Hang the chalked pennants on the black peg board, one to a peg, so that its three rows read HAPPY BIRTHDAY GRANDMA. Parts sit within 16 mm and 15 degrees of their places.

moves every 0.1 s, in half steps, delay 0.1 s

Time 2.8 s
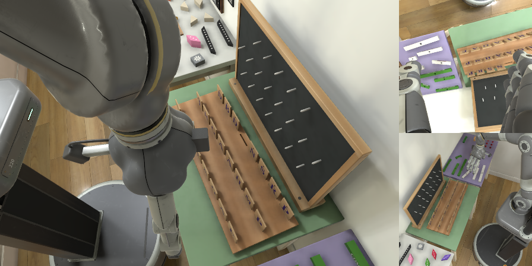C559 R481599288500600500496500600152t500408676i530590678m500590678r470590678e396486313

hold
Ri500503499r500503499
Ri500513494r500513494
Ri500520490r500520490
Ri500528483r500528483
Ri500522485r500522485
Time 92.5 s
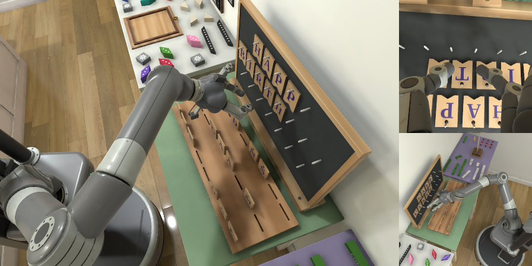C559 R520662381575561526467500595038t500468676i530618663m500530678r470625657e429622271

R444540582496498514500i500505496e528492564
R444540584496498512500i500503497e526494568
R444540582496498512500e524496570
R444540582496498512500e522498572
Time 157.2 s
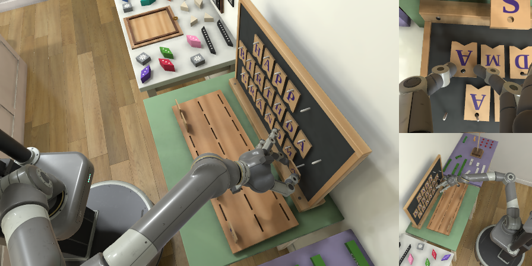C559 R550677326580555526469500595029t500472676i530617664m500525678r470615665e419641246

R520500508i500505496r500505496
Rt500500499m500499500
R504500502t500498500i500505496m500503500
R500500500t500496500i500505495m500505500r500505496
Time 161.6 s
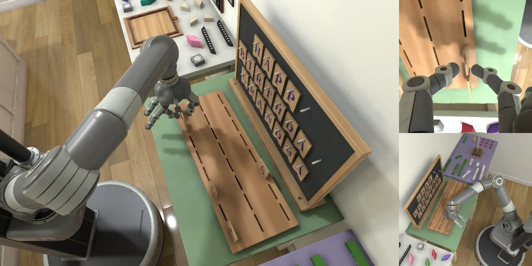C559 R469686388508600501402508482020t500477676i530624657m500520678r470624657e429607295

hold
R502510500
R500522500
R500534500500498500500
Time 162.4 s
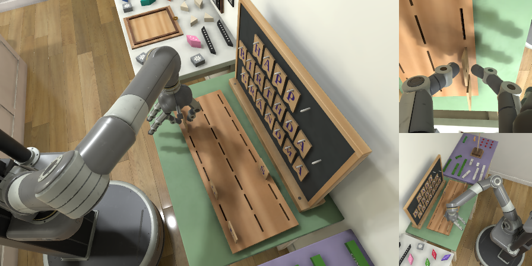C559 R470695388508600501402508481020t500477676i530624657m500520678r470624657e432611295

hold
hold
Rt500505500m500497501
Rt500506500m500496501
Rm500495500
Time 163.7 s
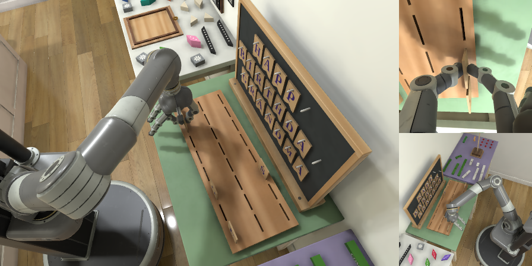C559 R470696388508600502402508481001t500487676i530623658m500511678r470623658e432612295

R500490500i500494505r500494505
R500478500i500494504r500494504
R500468500
R500462500i500495504r500496503
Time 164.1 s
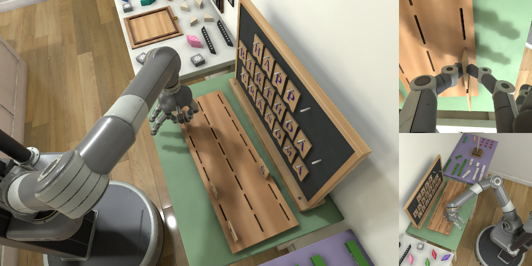C559 R470693388508600502402508481000t500487676i530615664m500511678r470614665e431610295

R500462500r500494504
R500464500500504500500i500496503r500494504e492490500
R500476500502520500500i500494504r500497502
R500492498504540502500i500494504r500497501
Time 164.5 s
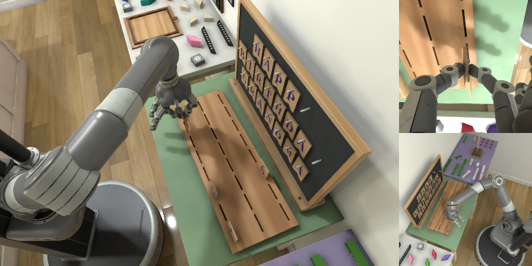C559 R470686388508600502402508482000t500488676i530611667m500511678r470609669e429607295

R500500500504558502500
R502500500504572502500e496496504
R500500500506582500500r500499501
R500500500508588500500
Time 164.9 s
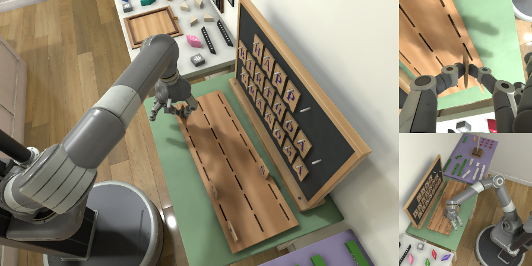C559 R470685388508600501405507532000t500488676i530606671m500511678r470606670e427606296

R498500500508594502500e494494502
R500500500508596502500
R502500498508594502500e494492504
R498498500508594502500
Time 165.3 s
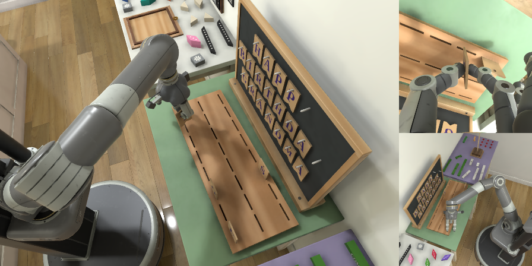C559 R470685388508600502450503586000t500488676i530605671m500511678r470605671e426604297

R498500500508596502500e492490504
R500500500508596502500
R500500500508594502500e490490506
R500498500508594502500
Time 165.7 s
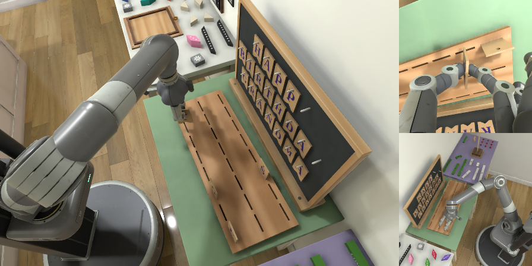C559 R470685388508600502511497599000t500488676i530605671m500511678r470605671e424602298

R500498500508594502500e488488506
R500500500508590502500
R500500500506582500500e490490506
R500500500506574500500
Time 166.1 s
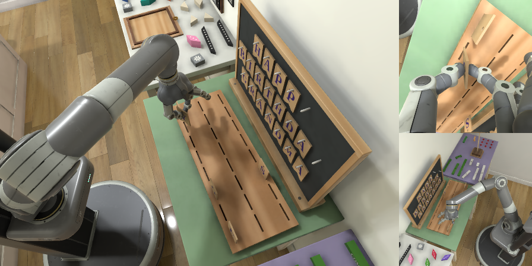C559 R470685388508600502579493561000t500488676i530605671m500511678r470605671e421598300

R496504494508548494500
R494508488508518486500
R492512484510502476500
R492516480512500470500
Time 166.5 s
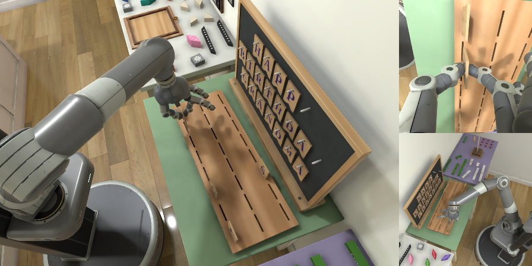C559 R469685387514599504592486536000t500488676i530605671m500511678r470605671e417596298

R488518476514500466500e444474456
R488520476514498466500e442474462
R490522478516498466500e436472474
R490520478516500464500e432468490
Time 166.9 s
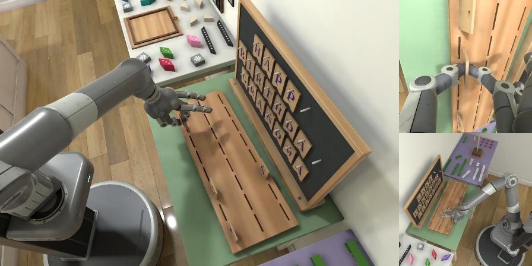C559 R468689382537592513586460533000t500488676i530605671m500511678r470605671e405590289

R488518478514500468500e436470504
R490518482512500472500e446474516
R492516486508500478500
R494510490506500484500
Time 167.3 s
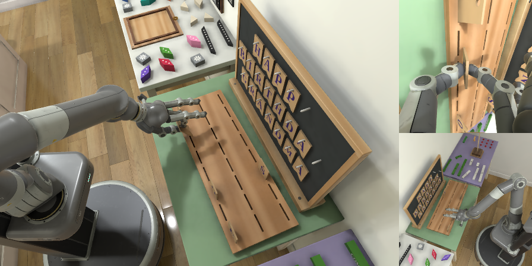C559 R466693378558578522573437528000t500488676i530605671m500511678r470605671e391583289

R498504494
R500502498502502498500
R500500500
hold
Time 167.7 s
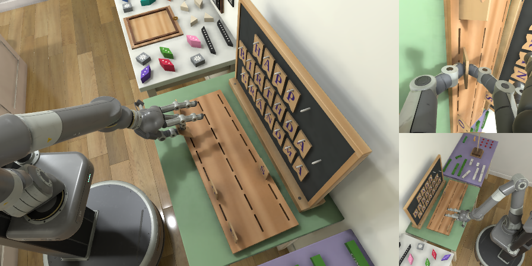C559 R465695377564573524568432526000t500488676i530605671m500511678r470605671e389582290

hold
R496504498
R490508498e496498504
R490508496e496498504
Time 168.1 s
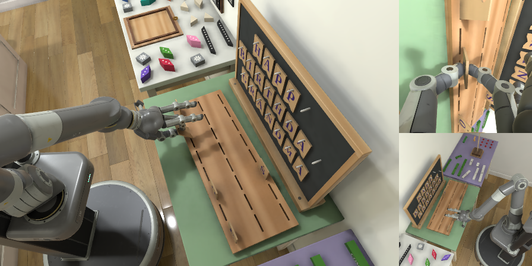C559 R465695377564573524568432526000t500488676i530605671m500511678r470605671e389582290

R492506496
R496504498500500502500
R498502500498500504500
R504498502494500512500e504502498
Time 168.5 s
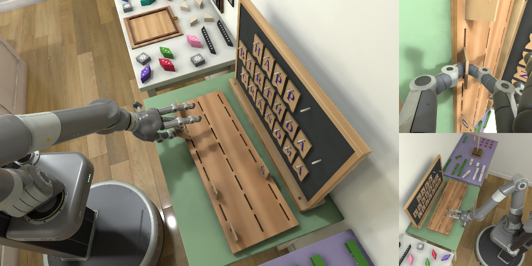C559 R463697376563574524569433526000t500488676i530605671m500511678r470605671e389582291

R512492502492500520500
R516488504490500526500
R518488506490500530500
R518490508488500534500
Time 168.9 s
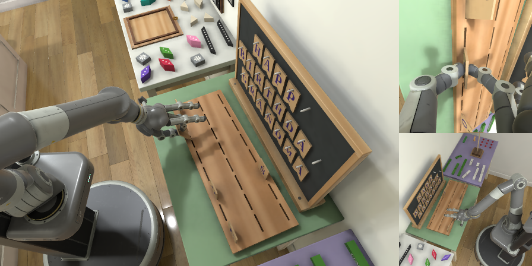C559 R466695377549586518580448530000t500488676i530605671m500511678r470605671e395585288

R520492508488500534500
R520494510488500534500
R520496508486500532500
R518500508488498528500
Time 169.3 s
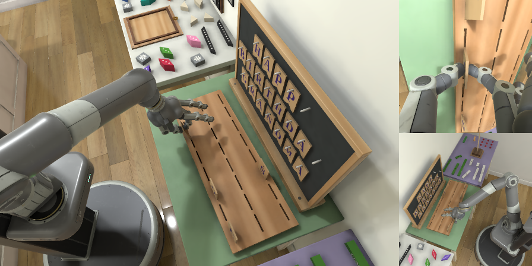C559 R469694378527596511590471533000t500488676i530605671m500511678r470605671e406591289

hold
hold
hold
hold
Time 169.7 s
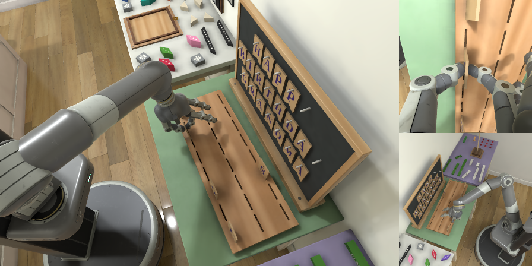C559 R471694379518598507592480535000t500488676i530605671m500511678r470605671e413594292

R510500502496500510500
R518500506492500520500
R520504508494500516500
R514502506t500503499m500495499
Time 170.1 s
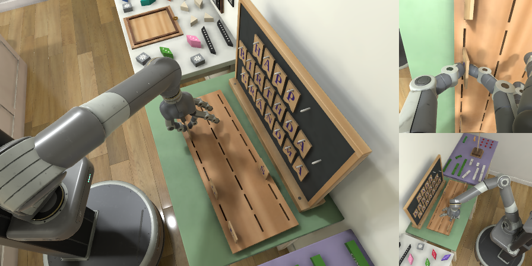C559 R474694380509600503593491536000t500488676i530605671m500511678r470605671e419598296

Rt500501500m500498500
R504500500t500499500m500501500
Rt500498500m500502499
Rt500496500m500503499
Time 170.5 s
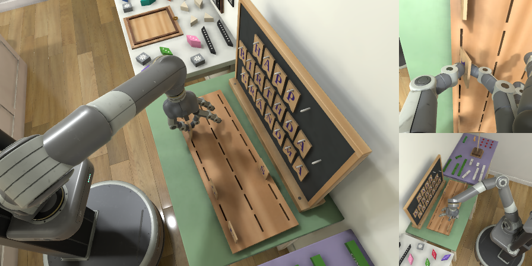C559 R474694380509600503593491536002t500487676i530605671m500513679r470605671e420598296

Rt500495500m500504500
Rt500490500i500509494m500508500r500509494
Rt500492500i500514490r500514490
Ri500514490r500515489
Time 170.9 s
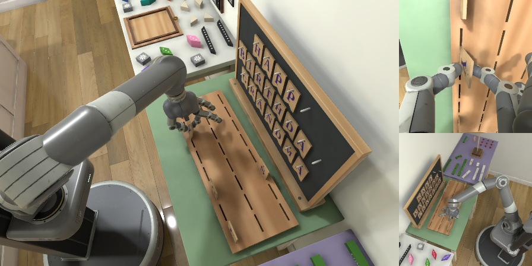C559 R475694380509600503593491536017t500479676i530612666m500519678r470612667e420598296

Ri500511492r500511492
R500498500t500497500i500507495m500503500r500507495
R502486502t500491500i500504497m500509500
R506468502r500501499
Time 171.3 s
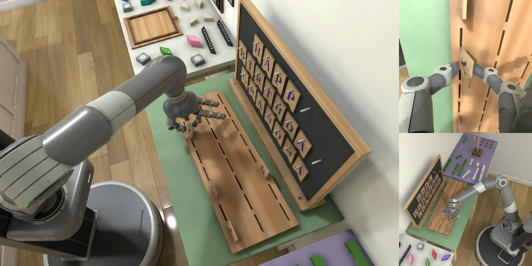C559 R475693380509600503593491536026t500474676i530624658m500524678r470623658e419598297

R508448504r500502498e490492502
R508436504500496498500e488488504
R502456502496484494500
R494484500492474488500
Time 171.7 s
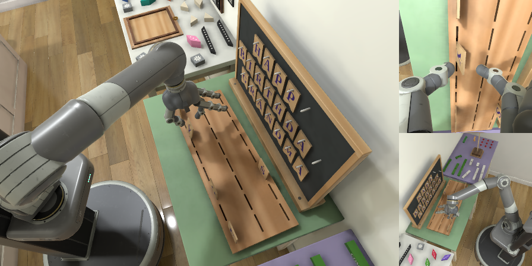C559 R476682381511599503591489541038t500468676i530624657m500530678r470623659e416595297

R490498498490470486500
R488500498490470486500
R488500498492468486500
R488502498492468486500
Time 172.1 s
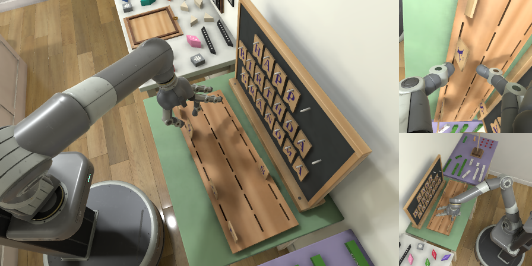C559 R474682381520598500579484559039t500468676i530624657m500530678r470623659e413592298

R488500496490470486500e480490492
R488500496490470486500
R488502496492470486500
R488500498492468486500
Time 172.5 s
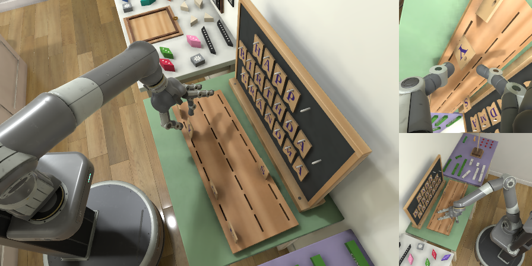C559 R472682380532595500558480579039t500468676i530624657m500530678r470623659e406589295

R488500498490468486500
R488502496490470486500
R488502496492470486500
R488500496492470486500
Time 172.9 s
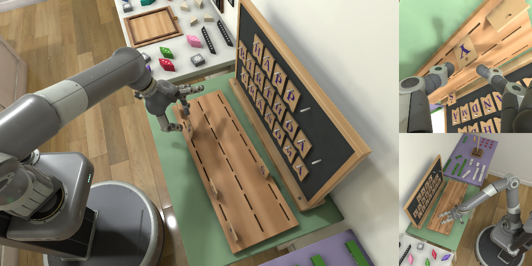C559 R469682379542591502535481592039t500468676i530624657m500530678r470623659e401586293

R490500496492470486500e482496480
R488502496492470486500e484498478
R490502496492470486500e482498478
R490502496490468484500e484498480
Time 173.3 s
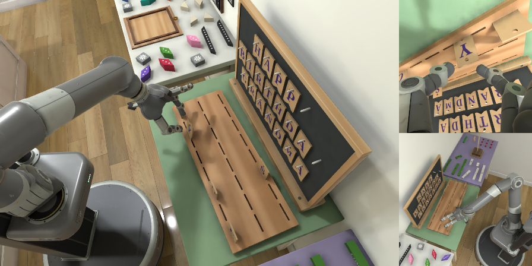C559 R467682379551586508511485598039t500468676i530624657m500530678r470623659e397586289

R492506496490468486500e486500480
R496510498492470486500e490502480
R498510498492470486500
R498510498492470486500
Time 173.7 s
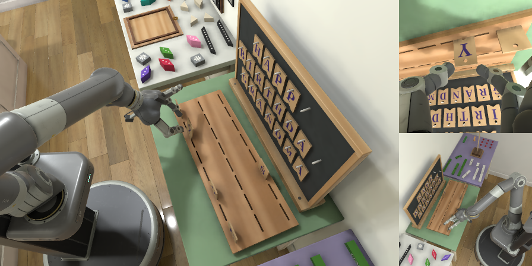C559 R466684378558580515485492599039t500468676i530624657m500530678r470623659e394586284

R496510498492472488500
R496508498494476488500
R498506498496482492500
R500504498496488494500
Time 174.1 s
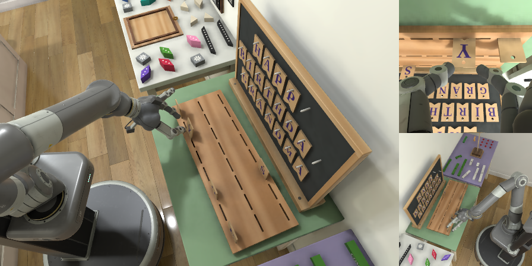C559 R466686378561576522467499594039t500468676i530624657m500530678r470623659e393587281

hold
hold
hold
R506512502502500502500
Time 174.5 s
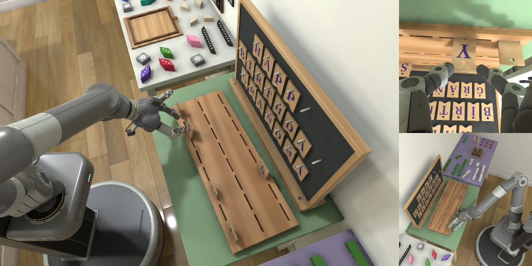C559 R466686378561575523465500594039t500468676i530624657m500530678r470623659e393587280

R514522504504500502500
R520528504504500502500
R518526504504500500500
R516518506
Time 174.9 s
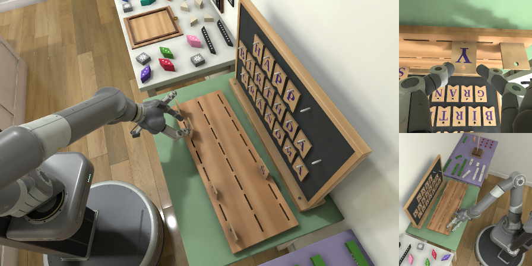C559 R469691379561576525465497594039t500468676i530624657m500530678r470623659e397588283

R514508506
hold
R504500500
hold
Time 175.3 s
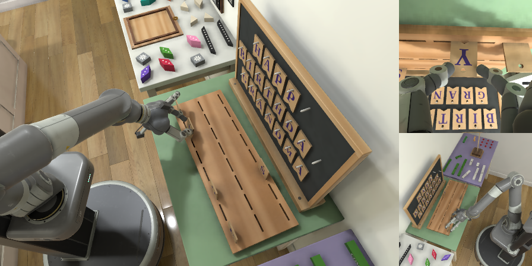C559 R471692380561575525465497594039t500468676i530624657m500530678r470623659e399588284

Rt500506500m500494500r500502498
hold
Rt500501500m500499500
Rt500503499i500499501m500497499r500501499
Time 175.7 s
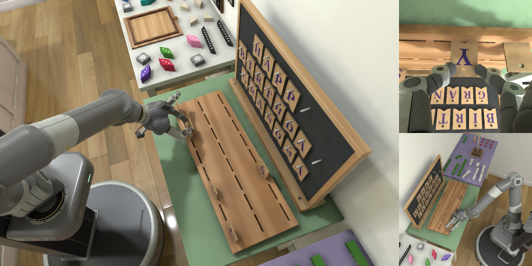C559 R471692380561575525465497594030t500472676i530624657m500526678r470622659e399588284

Rt500502500i500500499m500499500r500504497
Rm500498500
Rt500501500r500502498
R498500500t500501499i500502499m500497499r500498502
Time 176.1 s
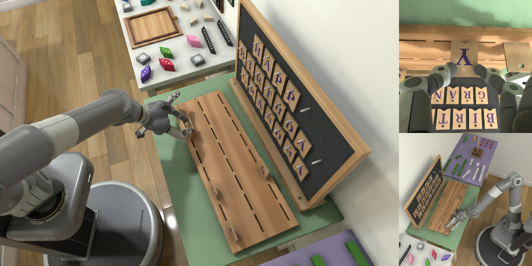C559 R471692380561575525465497594030t500473676i530620661m500526678r470625657e399588284

Ri500502498r500495504
Ri500501499r500495504
R498500498i500498502r500497502
Ri500496503r500497502
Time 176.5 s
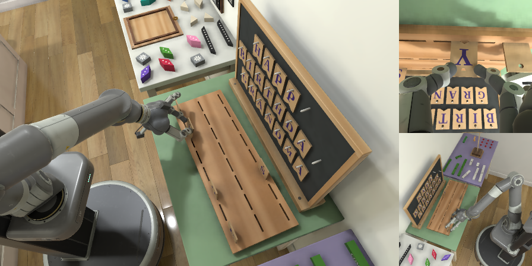C559 R471692379561575525465497594030t500472676i530621660m500525678r470619661e399588284

R498494500i500497502
R496488500
R498478498i500499501
R502466500
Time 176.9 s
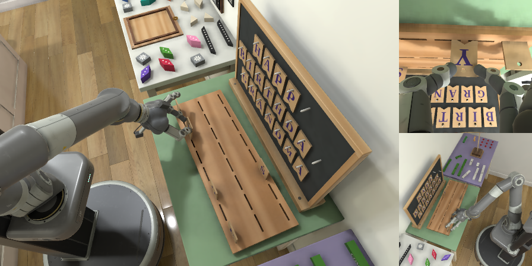C559 R470691379561575525465497594030t500472676i530618662m500525678r470617663e398588283

R510448504502500498500
R516428506502502494500
R528420498502502492500
R544422484502502492500
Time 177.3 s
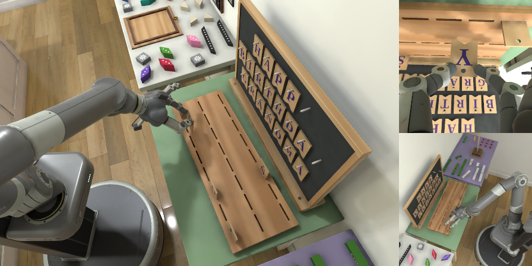C559 R473677380563573526465497594030t500472676i530617664m500525678r470617663e393587280

R562432466502502492500
R570442454502502492500
R574448448502500490500
R576450446502502490500e504520466
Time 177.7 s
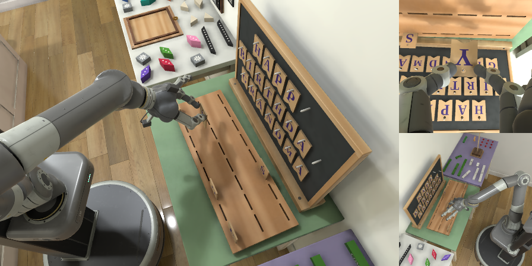C559 R489662371568568526466498594030t500472676i530617664m500525678r470617663e391590272

R576452446502502490500
R576452448502502492500
R574450448502502492500
R574450448502502490500
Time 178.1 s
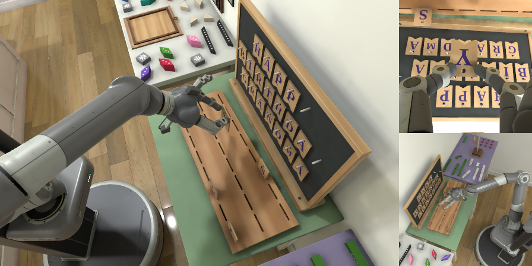C559 R506651359572564527467498594030t500472676i530617664m500525678r470617663e393595266

R576450448502502490500
R576450448502502490500
R574450448502502490500e522522486
R574450448502502490500e526524486
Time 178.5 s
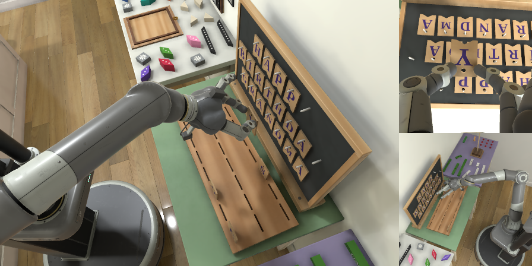C559 R521641349576559527467499595030t500472676i530617664m500525678r470617663e396598263

R572456454502502492500e530522494
R570462468502502494500e534518504
R560470486500502494500e536514514
R546482502
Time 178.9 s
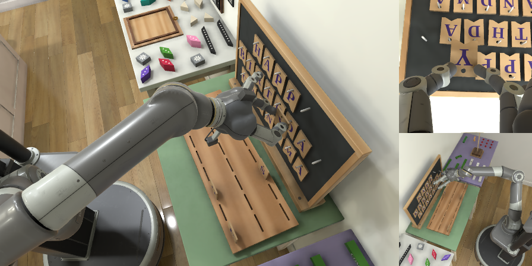C559 R538631340579555527468500595030t500472676i530617664m500525678r470617663e405604263

R526492506
R510496506
hold
hold
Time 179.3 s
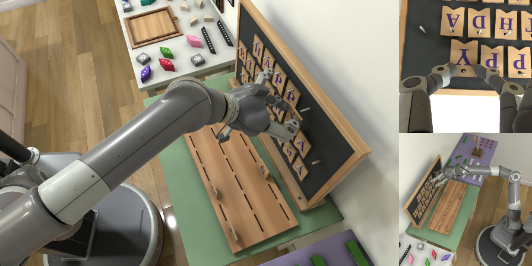C559 R542630341580555526469500595030t500472676i530617664m500525678r470617663e408604265

R498500500
hold
R502500500
R510500504
